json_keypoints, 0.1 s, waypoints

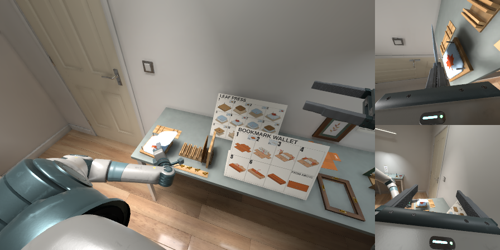R 659 -60 574, 11 99 -10, 99 -11 0, 128. L 509 488 121, 61 73 -32, -4 -37 -93, 1. Base. Camera 125 45 833, 60 39 -70, 54 -84 0
{"right": {"points": [645.9, -179.0, 586.2, 585.0, -52.4, 574.0, 732.2, -68.1, 574.7]}, "left": {"points": [436.2, 400.4, 159.5, 508.9, 483.8, 111.9, 509.8, 491.4, 131.1]}, "base": [0.0, 0.0, 0.000]}

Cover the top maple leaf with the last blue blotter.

{"right": {"points": [646.0, -179.2, 586.0, 585.2, -52.7, 573.8, 732.4, -68.4, 574.7]}, "left": {"points": [422.5, 428.9, 134.6, 494.9, 520.5, 105.0, 497.3, 522.8, 124.8]}, "base": [-0.2, -0.4, -0.001]}
